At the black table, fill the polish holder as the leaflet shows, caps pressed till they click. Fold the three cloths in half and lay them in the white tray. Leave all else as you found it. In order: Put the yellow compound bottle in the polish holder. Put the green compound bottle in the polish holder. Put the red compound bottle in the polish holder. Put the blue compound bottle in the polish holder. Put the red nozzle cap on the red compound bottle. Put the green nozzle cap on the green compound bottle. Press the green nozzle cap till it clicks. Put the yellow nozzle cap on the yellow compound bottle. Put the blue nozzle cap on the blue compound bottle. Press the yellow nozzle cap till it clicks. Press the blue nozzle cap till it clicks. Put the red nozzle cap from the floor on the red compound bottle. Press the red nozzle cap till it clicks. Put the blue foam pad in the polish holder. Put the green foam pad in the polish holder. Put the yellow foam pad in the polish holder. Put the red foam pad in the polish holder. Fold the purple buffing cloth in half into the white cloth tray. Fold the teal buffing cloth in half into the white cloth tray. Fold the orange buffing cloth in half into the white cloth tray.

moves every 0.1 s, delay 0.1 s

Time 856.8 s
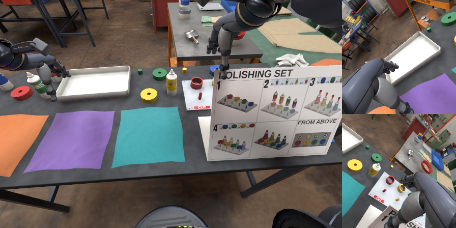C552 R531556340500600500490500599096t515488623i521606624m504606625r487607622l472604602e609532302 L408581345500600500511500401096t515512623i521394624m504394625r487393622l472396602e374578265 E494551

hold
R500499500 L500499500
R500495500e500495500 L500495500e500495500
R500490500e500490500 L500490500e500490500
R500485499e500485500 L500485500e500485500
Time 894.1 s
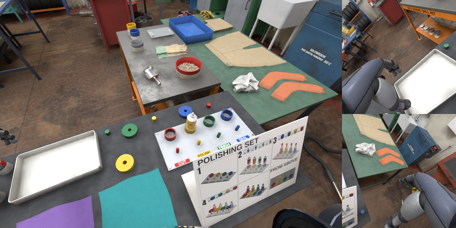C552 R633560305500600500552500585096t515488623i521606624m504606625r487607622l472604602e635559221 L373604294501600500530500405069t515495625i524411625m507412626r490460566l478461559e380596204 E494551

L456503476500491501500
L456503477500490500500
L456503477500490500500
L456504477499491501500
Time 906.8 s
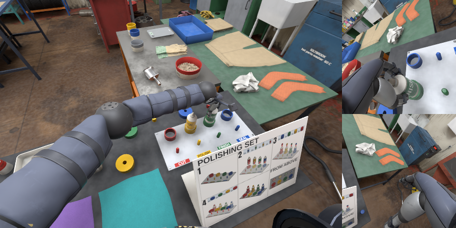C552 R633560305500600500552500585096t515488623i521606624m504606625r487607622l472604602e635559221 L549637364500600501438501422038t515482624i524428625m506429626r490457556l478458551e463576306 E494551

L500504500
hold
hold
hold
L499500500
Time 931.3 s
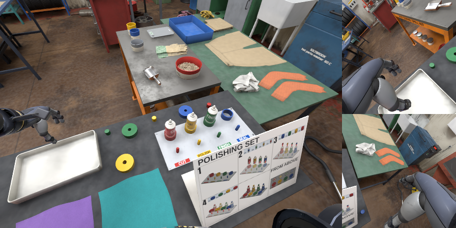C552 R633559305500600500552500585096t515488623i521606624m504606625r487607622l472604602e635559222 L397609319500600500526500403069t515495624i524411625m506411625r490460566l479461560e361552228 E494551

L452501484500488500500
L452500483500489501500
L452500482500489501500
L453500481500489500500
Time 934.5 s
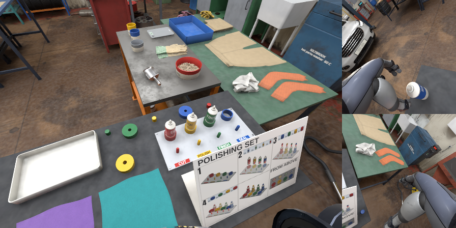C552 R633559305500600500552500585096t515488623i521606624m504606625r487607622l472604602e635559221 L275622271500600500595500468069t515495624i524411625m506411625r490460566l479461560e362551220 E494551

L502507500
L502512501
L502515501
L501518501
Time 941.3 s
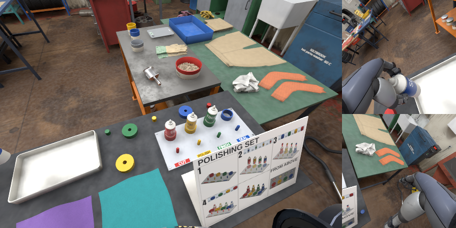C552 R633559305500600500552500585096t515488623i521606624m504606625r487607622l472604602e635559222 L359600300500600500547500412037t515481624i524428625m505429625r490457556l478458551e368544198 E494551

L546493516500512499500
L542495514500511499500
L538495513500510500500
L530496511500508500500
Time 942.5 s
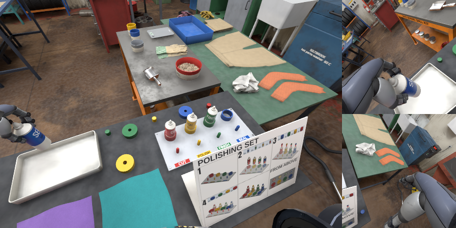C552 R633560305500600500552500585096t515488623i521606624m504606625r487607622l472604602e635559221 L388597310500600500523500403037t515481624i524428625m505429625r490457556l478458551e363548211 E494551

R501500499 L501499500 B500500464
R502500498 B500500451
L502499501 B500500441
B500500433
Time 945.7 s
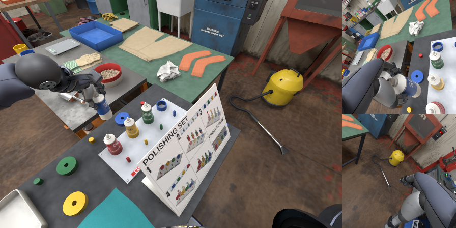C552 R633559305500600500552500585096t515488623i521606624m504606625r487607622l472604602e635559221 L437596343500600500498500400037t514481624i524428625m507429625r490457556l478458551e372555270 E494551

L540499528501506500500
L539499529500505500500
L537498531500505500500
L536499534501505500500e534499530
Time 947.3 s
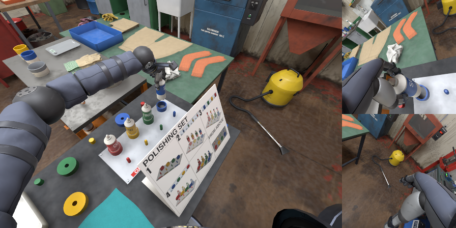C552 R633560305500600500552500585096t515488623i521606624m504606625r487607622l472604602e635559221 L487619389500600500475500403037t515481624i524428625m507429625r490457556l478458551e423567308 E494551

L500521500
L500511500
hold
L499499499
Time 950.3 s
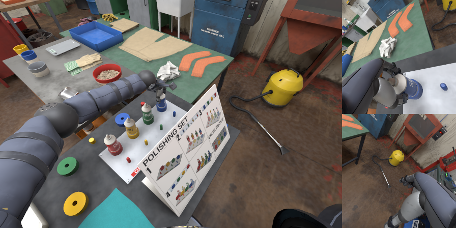C552 R633560305500600500552500585096t515488623i521606624m504606625r487607622l472604602e635559221 L486639389500600500475500403037t515481624i524428625m507429625r490457556l478458551e426577306 E494551

Lt500501500i500499500m500499500
Lt500502500i500498500m500498500
Lt500503500i500497500m500497500
Lt500505500i500495500m500493500r500501501l500500501
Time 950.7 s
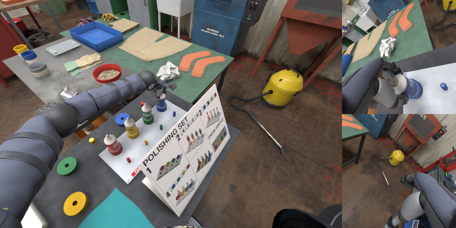C552 R633560305500600500552500585096t515488623i521606624m504606625r487607622l472604602e635559221 L486639389500600500475500403042t515483624i524426625m507427626r490457556l478458551e426577306 E494551

Lt500510500i499489500m500486499r500502504
L500500500t500507500i499491500m500490500r500501503l501502505
Lr500501506l500501503
Lm500499500l501502505
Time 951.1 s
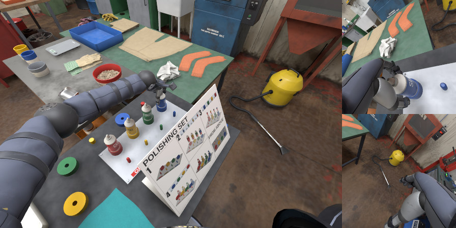C552 R633560305500600500552500585096t515488623i521606624m504606625r487607622l472604602e635559221 L486639389500600500475500403061t515492625i524416626m507415625r490458559l478459553e426578306 E494551

Lr500500502l500501504
Lr500500502l501501504
Lt500499500r500500502
hold
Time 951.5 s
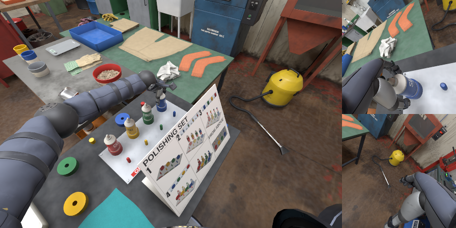C552 R633560305500600500552500585096t515488623i521606624m504606625r487607622l472604602e635559221 L486639389500600500475500403063t515493624i523415625m507414625r490459563l479461559e426578306 E494551

Lr500500502
hold
Lr500501501
L500498500
L500492500e497493502
L500484500
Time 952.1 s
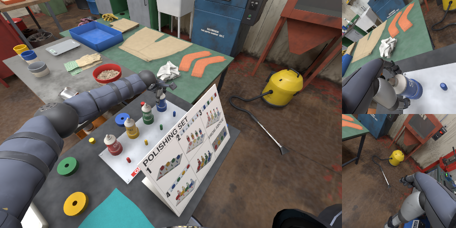C552 R633560305500600500552500585096t515488623i521606624m504606625r487607622l472604602e635559221 L486639389500600500475500403062t515492624i523415625m507414625r490460566l479461560e426577306 E494551

L500476500
L499469499
L500464499
L497462500
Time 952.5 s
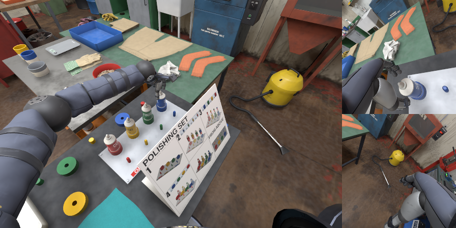C552 R633560305500600500552500585096t515488623i521606624m504606625r487607622l472604602e635559221 L486627389500600501475501403062t515492624i523415625m507414625r490460566l479461560e424572307 E494551

L489465503500498500500
L480472505500496500500e488483500
L470485507499495500500e485489497
L463495509500494500500e483496495
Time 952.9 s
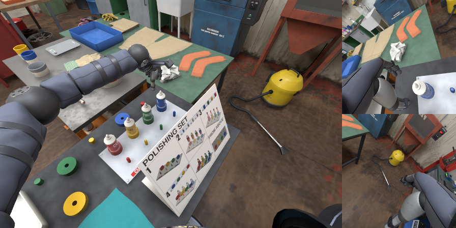C552 R633560305500600500552500585096t515488623i521606624m504606625r487607622l472604602e635559221 L480614391500600501479501402062t515492624i523415625m507414625r490460566l479461560e420565308 E494551

L461501509500493500500e483499494
L463503509500493500500
L467511509500494500500
L474522507500495500500
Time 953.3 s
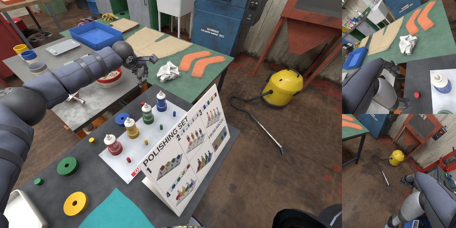C552 R633560305500600500552500585096t515488623i521606624m504606625r487607622l472604602e635559221 L464615394500600500489500401062t515492624i523415625m507414625r490460566l479461560e413564306 E494551

L486531503
L495537501500499500500
L499540500
L500539500
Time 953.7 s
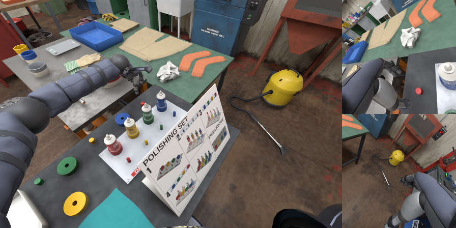C552 R633560305500600500552500585096t515488623i521606624m504606625r487607622l472604602e635559221 L458629396500600500492500400062t515492624i523415625m507414625r490460566l479461560e412570304 E494551

L500536500e508514498
L500531500e508511499
L500523500
L500516499
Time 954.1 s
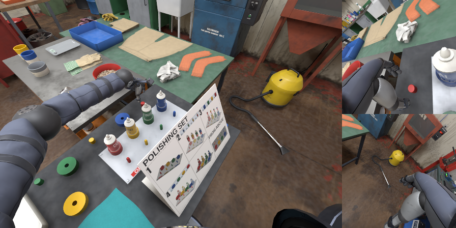C552 R633560305500600500552500585096t515488623i521606624m504606625r487607622l472604602e635559221 L458643396500600500492500400062t515492624i523415625m507414625r490460566l479461560e416577303 E494551

L500507500
hold
hold
hold
hold
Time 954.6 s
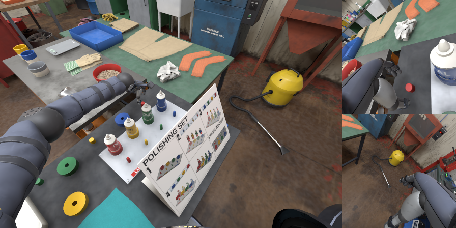C552 R633560305500600500552500585096t515488623i521606624m504606625r487607622l472604602e635559221 L458646396500600500492500400062t515492624i523415625m507414625r490460566l479461560e418579303 E494551

L500503500t500494500i500506500m500506500
L500506500t500498500i500504500m500505500
L501509500t500494500r500500499l500500499
L500512500t500498500i500503500m500503500r500500501l500499500
L500514500t500496500i500505500m500505500r500500501l500499500
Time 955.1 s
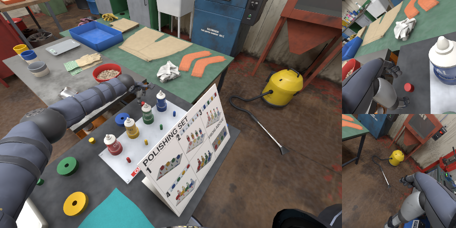C552 R633560305500600500552500585096t515488623i521606624m504606625r487607622l472604602e635559221 L459648396500600500492500400054t515488625i523419625m507419625r490460566l479461559e419580303 E494551

L500515500t500496500m500505500l500500501
L500515500t500496500i500505500m500505500
L500514500t500496500
L500510500t500494499i500503499m500503499r500500499l500500499
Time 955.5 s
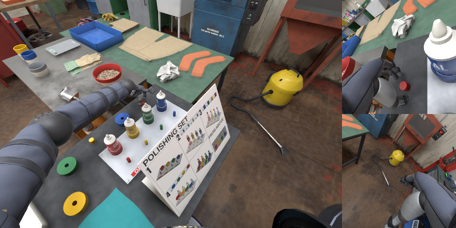C552 R633560305500600500552500585096t515488623i521606624m504606625r487607622l472604602e635559221 L459655396500600500492500400044t515483625i523424626m507424625r490460567l479461560e422583303 E494551

L500506500t501486498i500507499m500507498r500500497l501500497
L500503500t500499500i501500500m500499500r500500499l501500500
Lt500504501i500498501m500498501r500500501l500500501
hold
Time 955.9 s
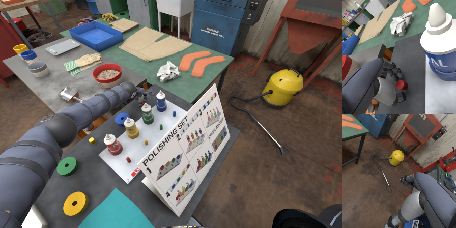C552 R633560305500600500552500585096t515488623i521606624m504606625r487607622l472604602e635559221 L459658396500600500492500400029t516474623i524430625m507430624r490460565l479461558e424584303 E494551

hold
Lt500495500i500505500m500504500
Lt500494500i500506500m500505500
Lt500494500i500506500m500505500
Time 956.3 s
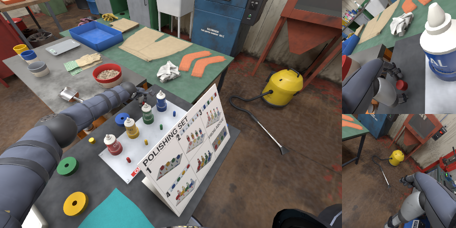C552 R633560305500600500552500585096t515488623i521606624m504606625r487607622l472604602e635559221 L459658396500600500492500400034t515478625i523429626m507428625r490460566l478461560e424584303 E494551

Lt500495500i500506500m500505500
Lt500495500i500506500m500505500
Lt500495500i500506500m500505500
Lt500495500i500506500m500505500
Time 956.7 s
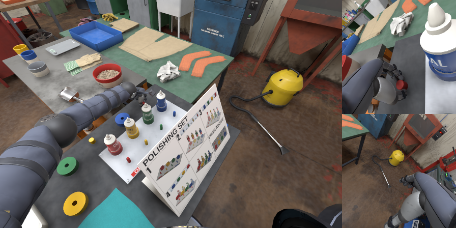C552 R633560305500600500552500585096t515488623i521606624m504606625r487607622l472604602e635559221 L459658396500600500492500400021t515471625i524436626m507435625r490460566l478461560e424584303 E494551

Lt500500499i500502500m500505500
Lt500498499i500503499m500501500
Lt501482495i499510497m499507497r500500498l501500499
Lt503467488i497516494m499512494r500500497l501500497
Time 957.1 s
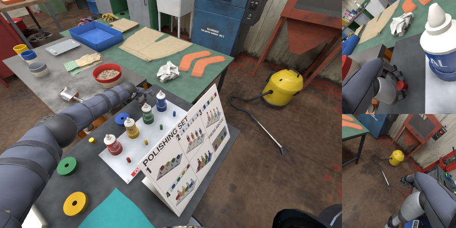C552 R633560305500600500552500585096t515488623i521606624m504606625r487607622l472604602e635559221 L459658396500600500492500400018t515471624i524439626m507438626r490460566l478461560e424584303 E494551

Lt504469487i497516494m499513493r500500497
Lt504470488i497517494m499514493r500500497l501500497
Lt504471488i497517493r500500497
Lt504472488r500500497l500500498
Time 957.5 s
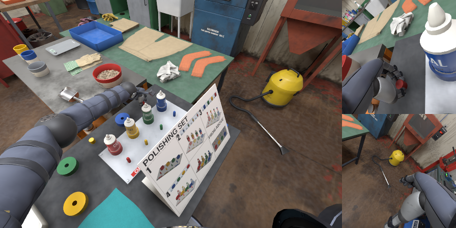C552 R633560305500600500552500585096t515488623i521606624m504606625r487607622l472604602e635559221 L459658396500600500492500400013t515467624i525440626m505439625r490460562l479461556e424584303 E494551

Lr500500497l500500498
hold
L500500500r500499497l500499498
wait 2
L500493500r499499499l500499498
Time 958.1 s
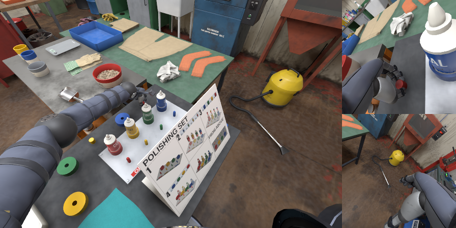C552 R633560305500600500552500585096t515488623i521606624m504606625r487607622l472604602e635559221 L459658396500600500492500400013t515467624i524440626m505439625r491460558l479460553e424584303 E494551

L500484500
L499473500
L500466500r500499499l500499499e485482502
L499459500e484478503
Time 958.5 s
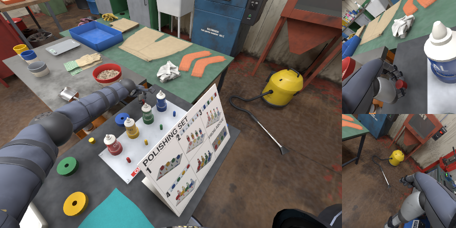C552 R633560305500600500552500585096t515488623i521606624m504606625r487607622l472604602e635559221 L459652396500600500492500400013t515467624i524440626m505439625r490459557l478459551e420582303 E494551

L500456500e486478503
L500454500
L500454500
L499454499
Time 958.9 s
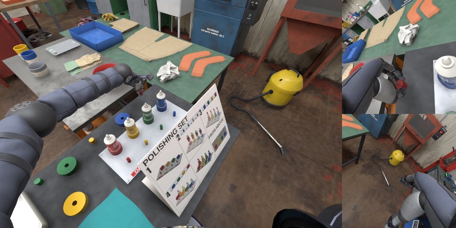C552 R633560305500600500552500585096t515488623i521606624m504606625r487607622l472604602e635559221 L459633396500600501492501400013t515467624i524440626m505439625r490458556l478458551e414573304 E494551

L498456496
L495466483
L490477470499499499500e468488486
L486489461t504470487i496519493m501515493r500499500e464493481
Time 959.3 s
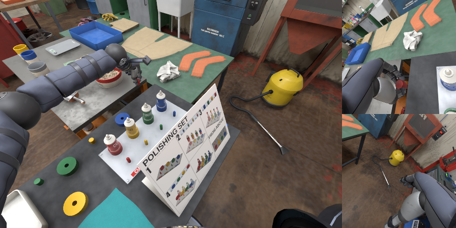C552 R633560305500600500552500585096t515488623i521606624m504606625r487607622l472604602e635559221 L458615393500600501492501400013t515467624i524440626m505439625r490458556l478458551e408565303 E494551

L485497458500499500500t505466484i496521491m501517491e464498477
L486502456t505463481i495522490m500519490
L486501456499499500500t506461480i494523490
L487501456
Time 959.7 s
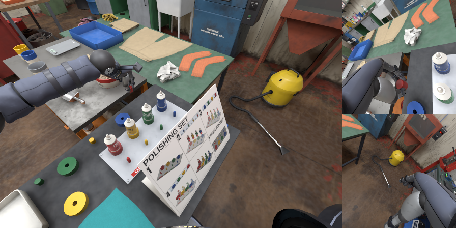C552 R633560305500600500552500585096t515488623i521606624m504606625r487607622l472604602e635559221 L452612376500600501494501400013t514467624i524440626m507438625r490457556l478458551e393564294 E494551

L486501456
L486501456499499500500
L486501456t509462480i490516492m498522488e476495472
L486501456
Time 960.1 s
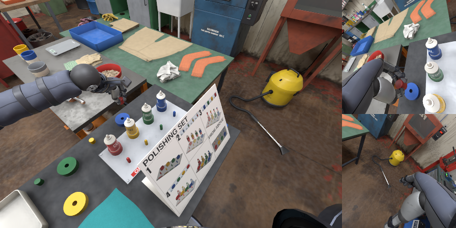C552 R633560305500600500552500585096t515488623i521606624m504606625r487607622l472604602e635559221 L446612357500600500495500400009t511466623i529447624m507437626r490457556l478458550e381564282 E494551

L486500457499499499500t511464481i492513493m500525487
L486501456t502474485i495507497m506520491
L486502457500499500500t503490495m501502501
L488508463i496509496m500501501
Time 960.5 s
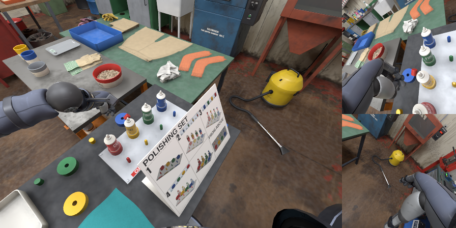C552 R633560305500600500552500585096t515488623i521606624m504606625r487607622l472604602e635559221 L440612338501600500497500400000t517439612i524454621m505458615r490457556l478458550e371563268 E494551

L492510475t499519511i501497503m501490509r500503510l501503509
L497507490499500500500t499518511m501491509
L500502499t499517510m501492508
Lt500506503i497505498m501496503r500499501l500500501
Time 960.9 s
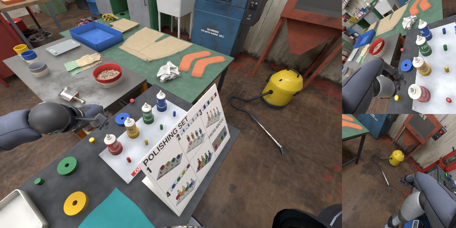C552 R633560305500600500552500585096t515488623i521606624m504606625r487607622l472604602e635559221 L437615327501600501497501400000t516441617i525449625m505457620r490460564l479461557e367562258 E494551

Lt500504502i497508497m501498501r500500497l501500497
Lt498512504i499504500m500494503r500500497
Lt497514504i500502500m500492503r500500497
Lr500500497l500500498
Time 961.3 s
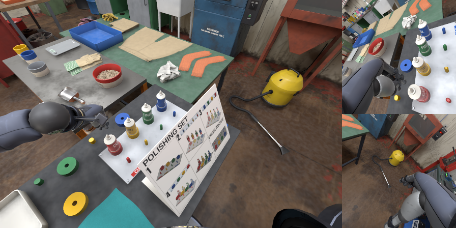C552 R633560305500600500552500585096t515488623i521606624m504606625r487607622l472604602e635559221 L437615326500600500497500400000t517441617i525449626m505457620r490460563l479461557e367562258 E494551

L500500500t497513504i499502500m500491504r500499498l500499498
Li500501500l500499499
Lt496512505i500501500
Lt496512505m500490505
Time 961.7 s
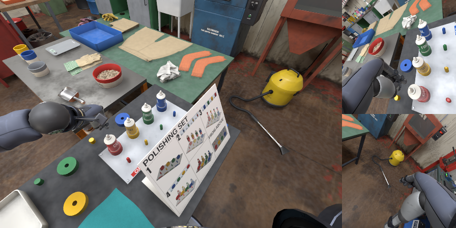C552 R633560305500600500552500585096t515488623i521606624m504606625r487607622l472604602e635559221 L437615326500600500497500400000t516444616i526448626m505458619r490459561l479460555e367562258 E494551

Li500501500
hold
Lt496513506
Lt495513506i500500499m500490505
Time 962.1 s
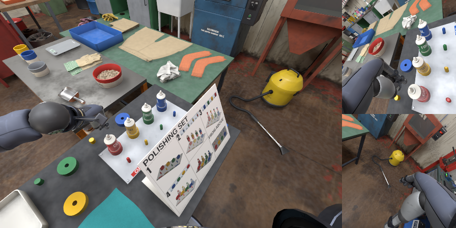C552 R633560305500600500552500585096t515488623i521606624m504606625r487607622l472604602e635559221 L437615326500600500497500400000t516444616i527449626m505458619r490459561l479460555e367562258 E494551

hold
Li500499499m499490505
Lt495512505i500499499
Li500499499
